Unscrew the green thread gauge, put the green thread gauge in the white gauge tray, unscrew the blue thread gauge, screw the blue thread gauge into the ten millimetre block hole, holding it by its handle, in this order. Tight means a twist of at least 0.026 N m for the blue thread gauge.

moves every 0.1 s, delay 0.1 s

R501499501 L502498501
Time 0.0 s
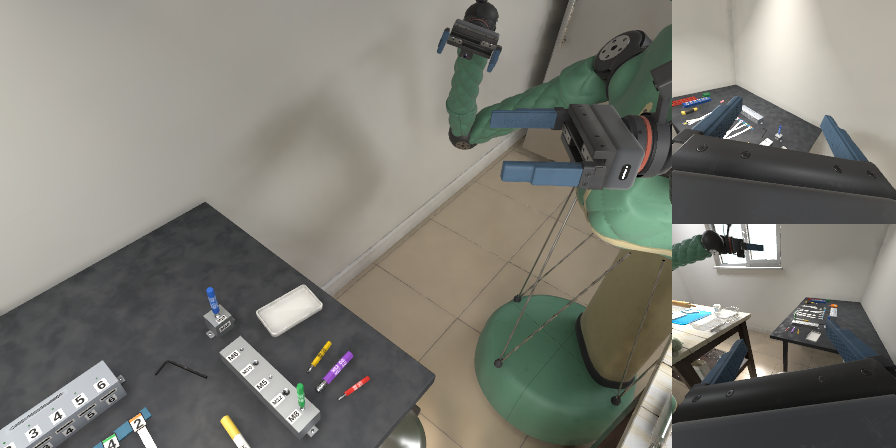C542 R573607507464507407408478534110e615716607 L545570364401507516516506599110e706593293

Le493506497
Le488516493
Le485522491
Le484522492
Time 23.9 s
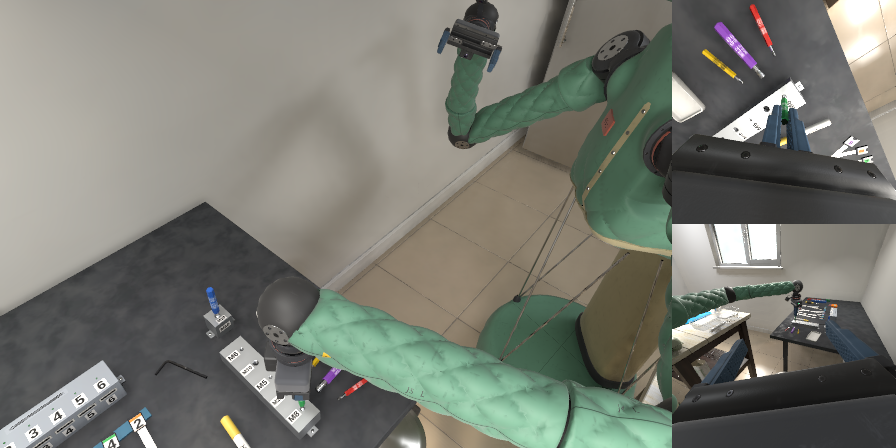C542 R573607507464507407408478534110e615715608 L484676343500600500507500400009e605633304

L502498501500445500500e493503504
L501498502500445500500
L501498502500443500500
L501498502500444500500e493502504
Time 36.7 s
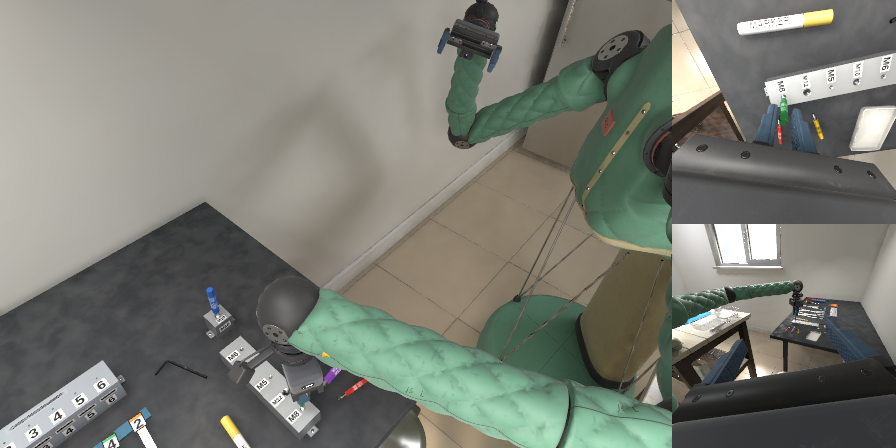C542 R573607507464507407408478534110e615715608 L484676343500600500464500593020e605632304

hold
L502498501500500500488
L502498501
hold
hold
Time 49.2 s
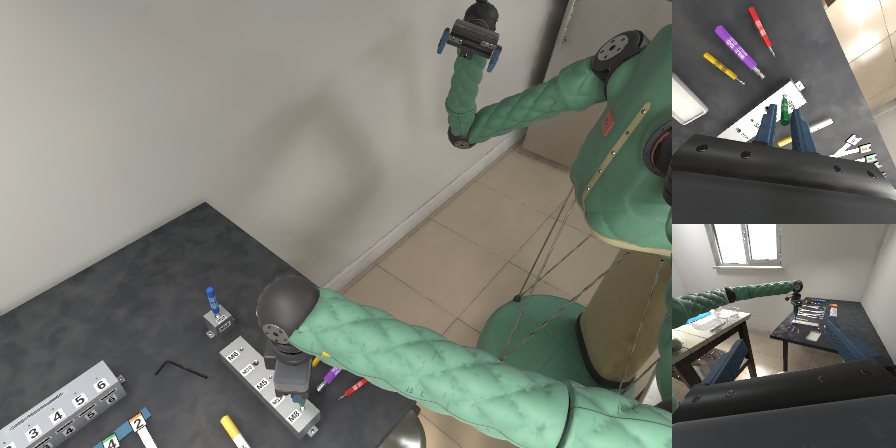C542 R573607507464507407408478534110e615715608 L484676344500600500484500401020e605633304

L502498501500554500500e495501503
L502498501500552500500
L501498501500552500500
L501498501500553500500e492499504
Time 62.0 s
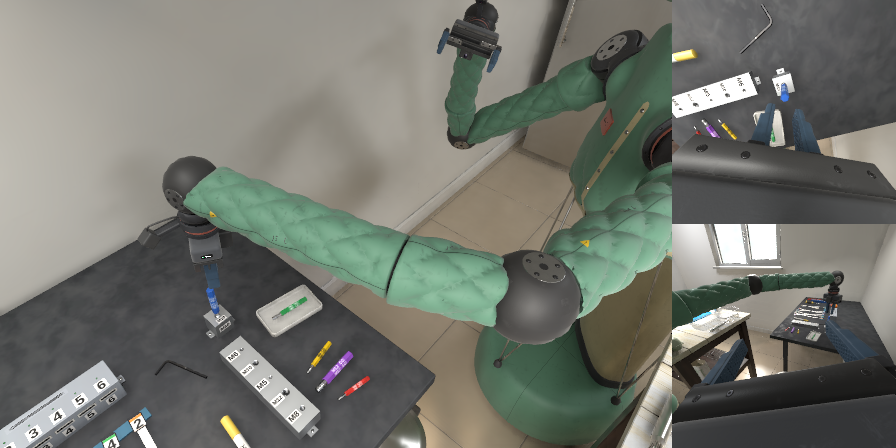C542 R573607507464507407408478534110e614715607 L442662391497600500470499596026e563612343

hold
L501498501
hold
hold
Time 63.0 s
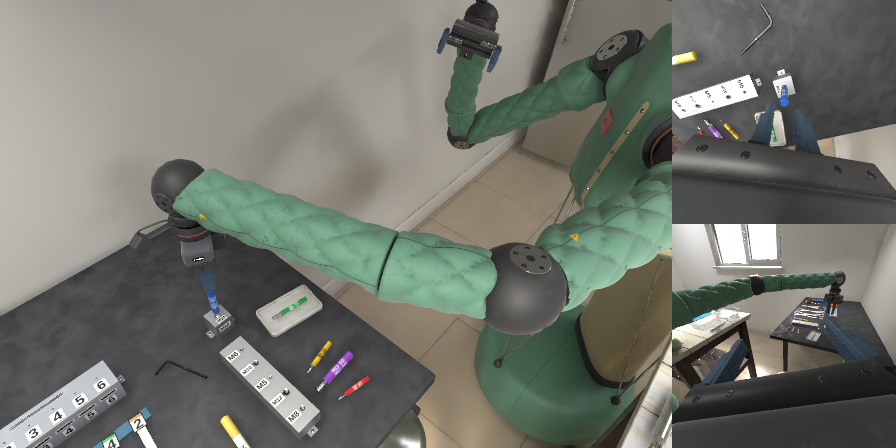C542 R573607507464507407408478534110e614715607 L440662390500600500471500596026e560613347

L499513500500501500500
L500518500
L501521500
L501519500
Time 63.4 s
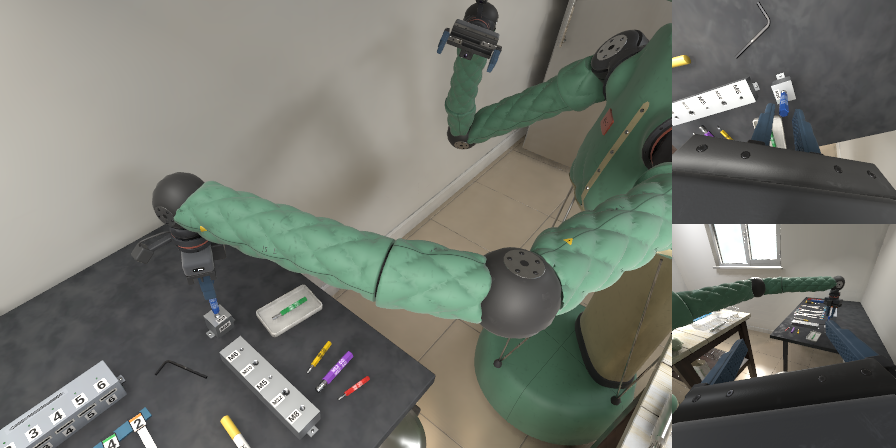C542 R573607507464507407408478534110e614715607 L439669390500600500472500596026e560616347

L501517501e494510509
L502514501e494506509
L502509501e494506509
L501504501
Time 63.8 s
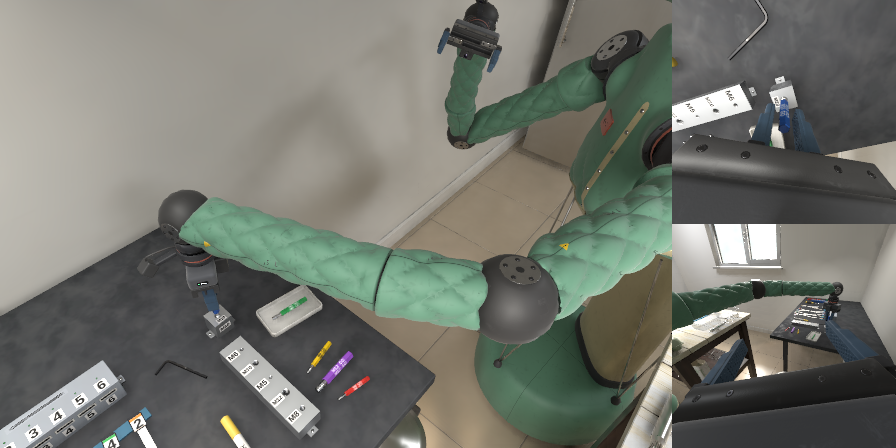C542 R573607507464507407408478534110e614715607 L439676390500600500472500596026e560618347

hold
hold
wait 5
L501498501500500500483
hold
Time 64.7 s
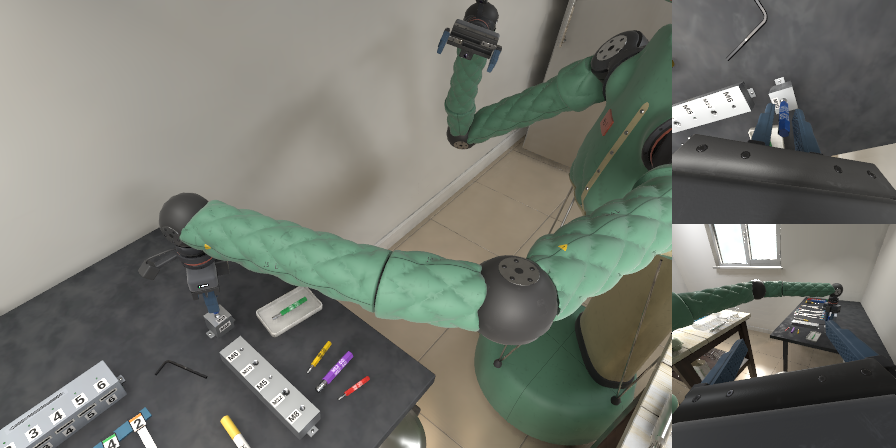C542 R573607507464507407408478534110e614715607 L439678390500600500472500596026e560619347

hold
hold
L502497501499488500500
L502497501499466500500
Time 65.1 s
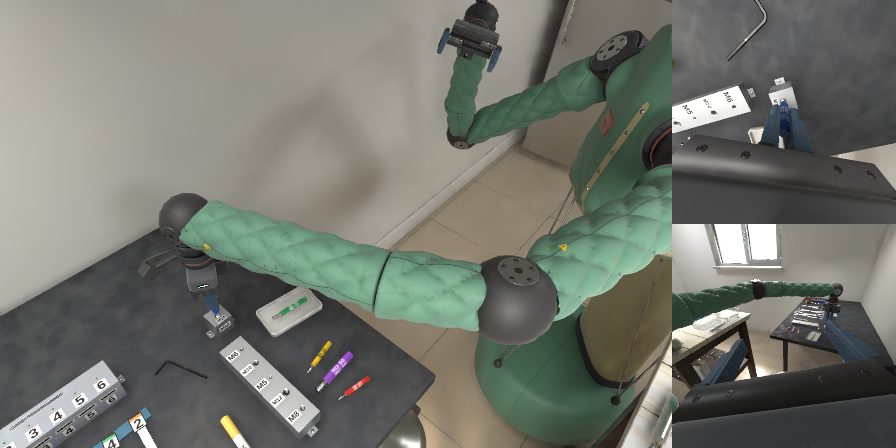C542 R573607507464507407408478534110e614715607 L439678390500600500472500596011e560619347

L501497501500450500500e494502510
L501497501500444501500
L501497501500444501500
L501497501500445500500e494501510
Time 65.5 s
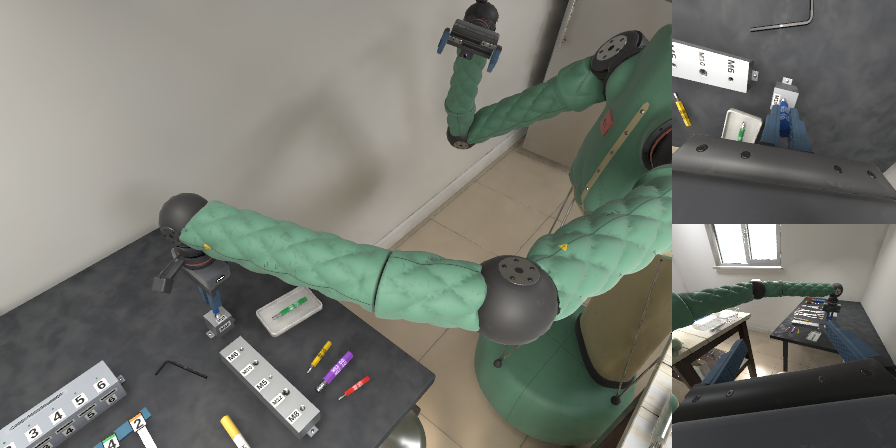C542 R573607507464507407408478534110e614715607 L439678390500600500419500559011e560619347

L501497501500445500500
L501497502500444500500
L501497501500445500500e493501510
L500497501500445500500
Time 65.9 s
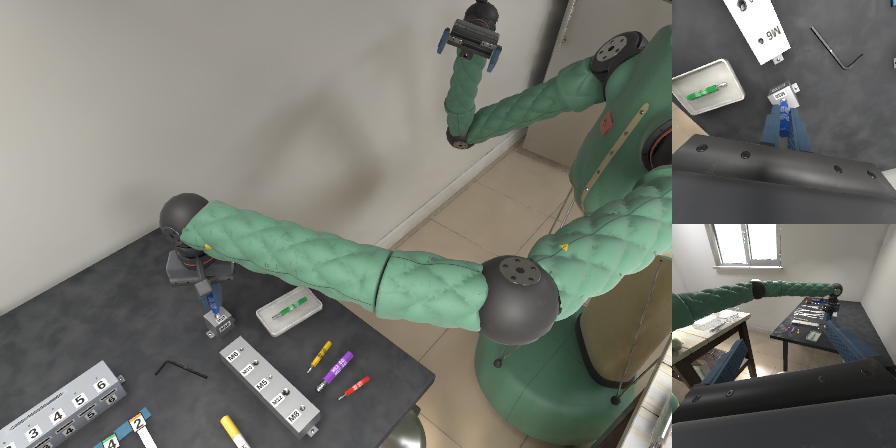C542 R573607507464507407408478534110e614716607 L440678390500600500402500479011e560619347

L500497501500444500500
L500497501500444500500e492503511
L500497501500444500500
L500497501500443500500e492501511
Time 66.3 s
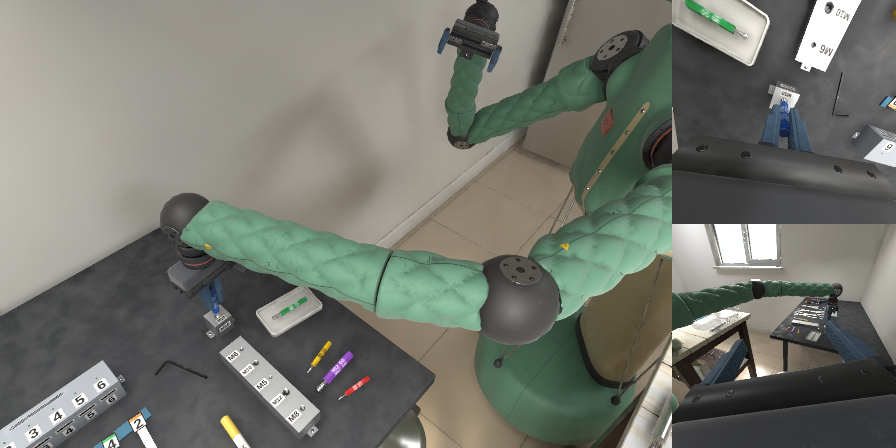C542 R573607507464507407408478534110e614715607 L440678390500600500449500414011e560618347

L500497501500445500500
L499497501500445500500e493502511
L499497500500444500500
L500497500500445500500e492500511
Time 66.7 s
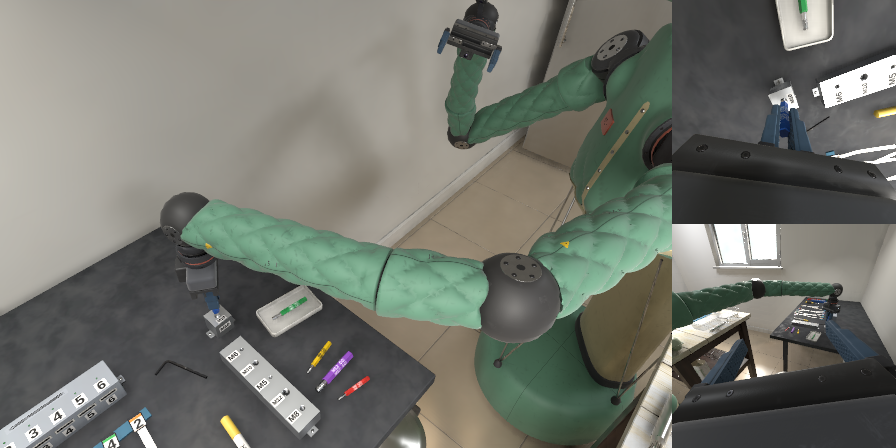C542 R573607507464507407408478534110e614715607 L440678390500600500531500405011e560618347

L500497500500444500500
L500497500499444500500
L500497500500445501500e493502509
L500497500500445501500
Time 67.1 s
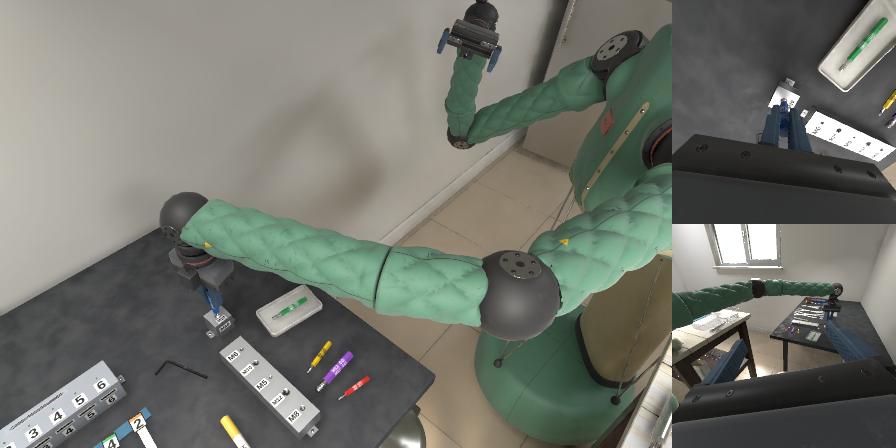C542 R573607507464507407408478534110e614715607 L440678390501600500591500459011e560617347

L500497499499445500500e493501511
L500497500500445500500
L501497500500449501500e493500509
L501497500500458500500
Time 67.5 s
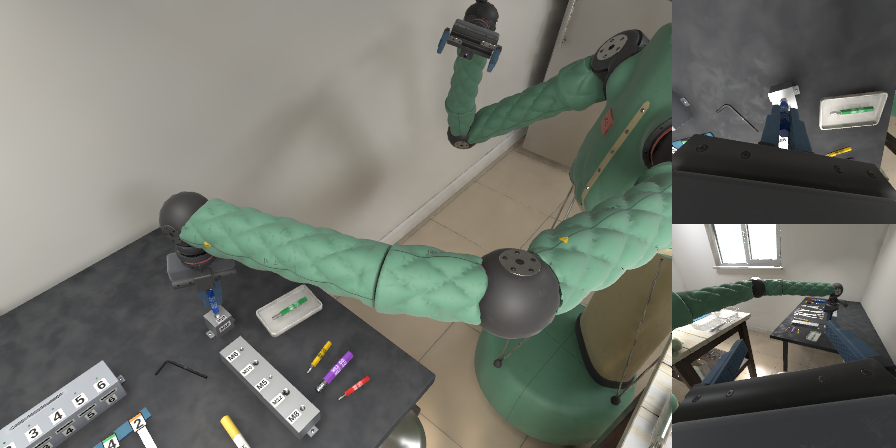C542 R573607507464507407408478534110e614715607 L439678390500600500592500539011e560616347

L501497500500472500500
L501497500499487500500
hold
hold
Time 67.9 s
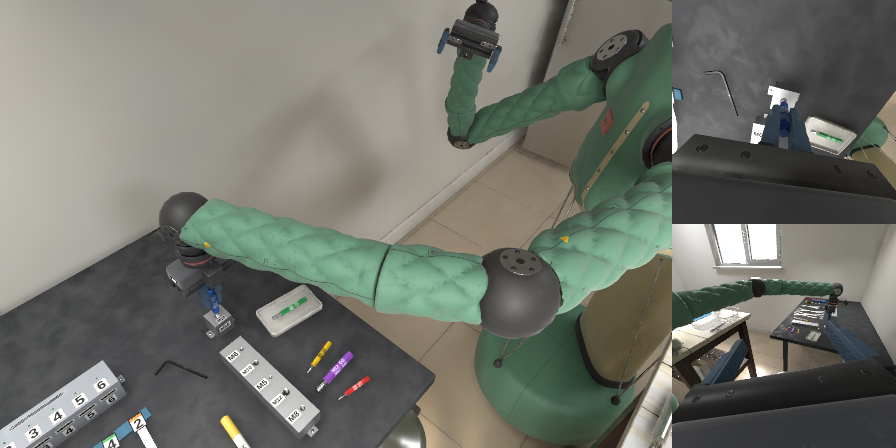C542 R573607507464507407408478534110e614715607 L439678390500600500566500575011e560616347

L502498501500500500500
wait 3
L502498501500500500511
hold
hold
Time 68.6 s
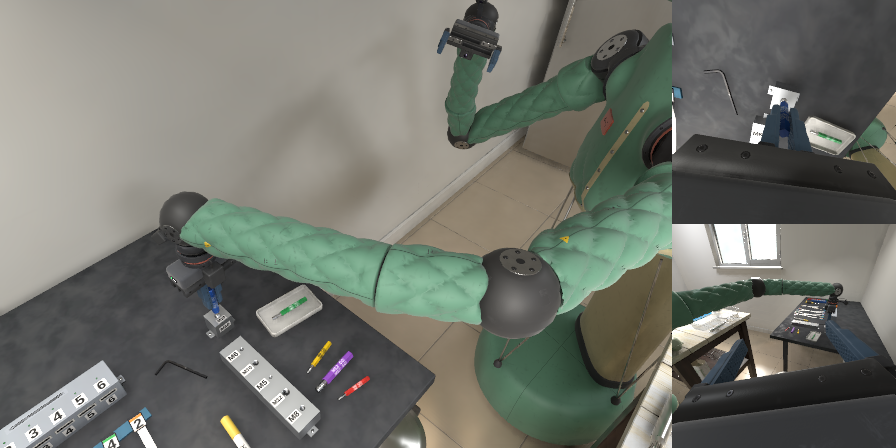C542 R573607507464507407408478534110e614715607 L439678390500600500565500576013e560616347

hold
L501498501500502500500
L501498500500518500500
L501497500500538500500
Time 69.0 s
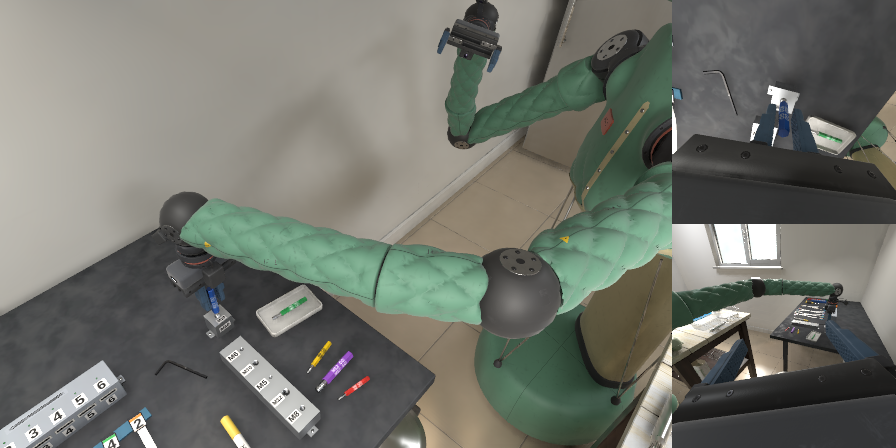C542 R573607507464507407408478534110e614715607 L439678390500600500569500572022e560616347

L501497500500549500500e493505510
L501497501500554500500
L501497501500556501500e494503509
L501498500500556500500
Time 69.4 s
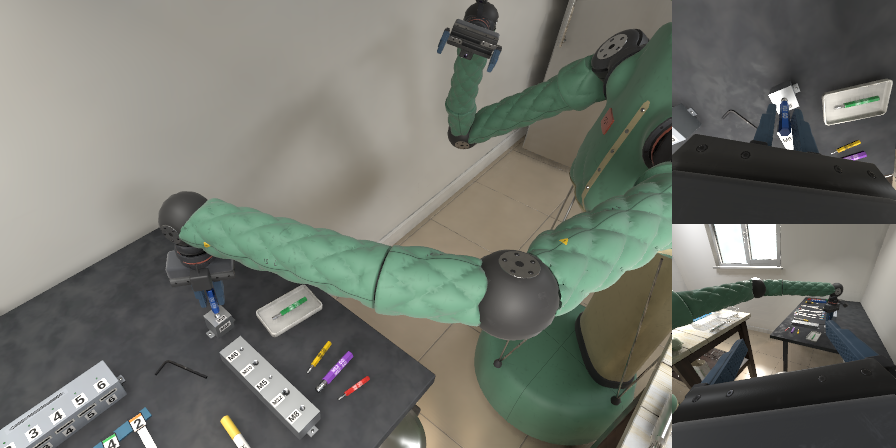C542 R573607507464507407408478534110e615715607 L439678390500600500600500507022e560617347

L501497500500555500500
L502498502500556500500e492505510
L502499501500556500500
L501497501500555500500e494504510
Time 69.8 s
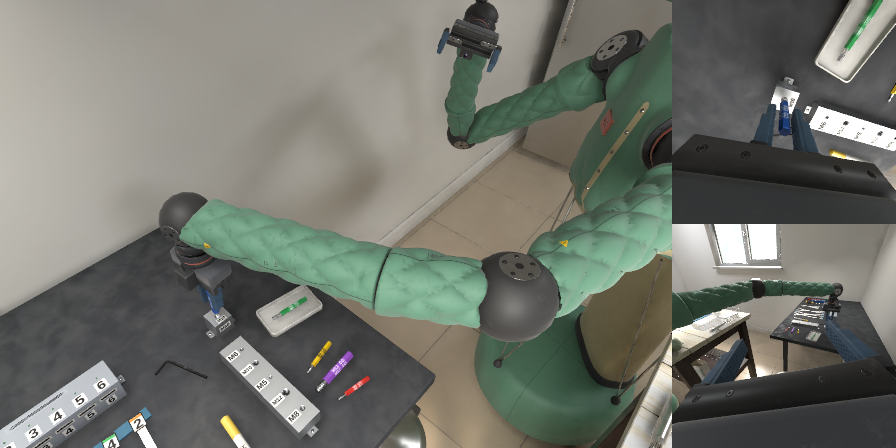C542 R573607507464507407408478534110e614715607 L439678390500600500572500431022e560617347

L501498500500556500500
L501498501500556500500e494503510
L502499501500555500500
L502497501500555500500
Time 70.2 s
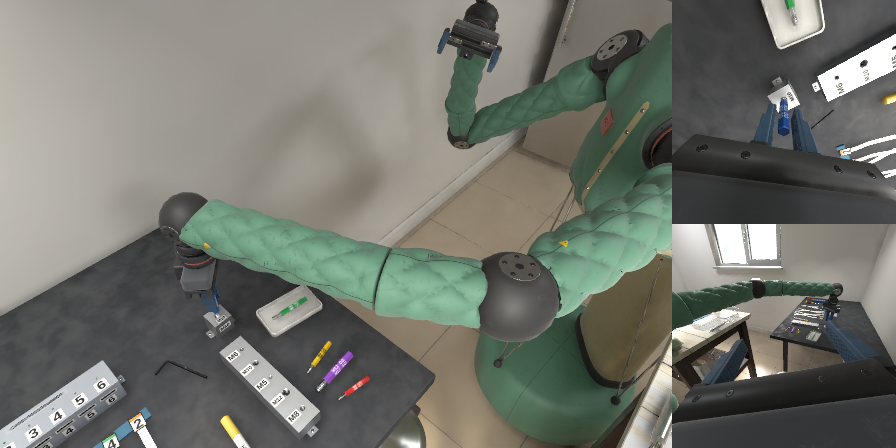C542 R573607507464507407408478534110e614715607 L439678390500600500506500400022e560618347

L502497501500555500500e494506509
L501498501500555500500
L501498501500556500500e494504510
L501499501500556500500
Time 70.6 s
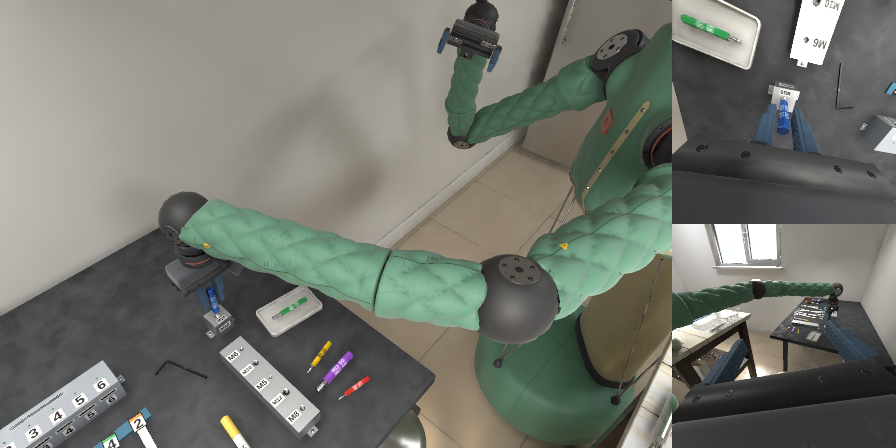C542 R573607507464507407408478534110e615715607 L439678390500600500424500436022e560619347

L501497501500556501500e494502509
L502498501500556501500
L502497500499556500500
L502498501499556500500e493504510
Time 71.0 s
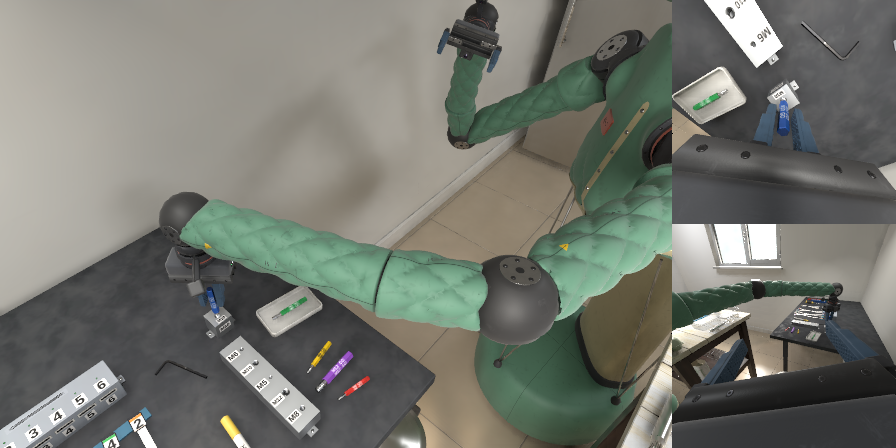C542 R573607507464507407408478534110e614715607 L439678390500600500400500503022e560619347

L501498501500556500500
L501497501500556500500
L501498501500547500500e492504511
L501498501500533500500
